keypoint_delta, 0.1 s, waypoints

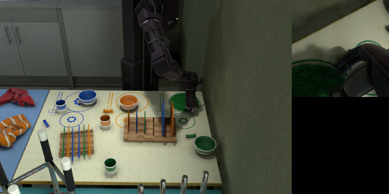R 263 1156 1414, -11 91 41, 23 43 -88, 34, tips 12 17 105, 19 65 104, 5 62 105, -9 34 51, -18 33 46. Base. Camera 1177, 0 61 79, 100 -1 0

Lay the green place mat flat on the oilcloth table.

R504504482498486514494490526t500501501i500497501m500498501r500501503l501500503 B500500500
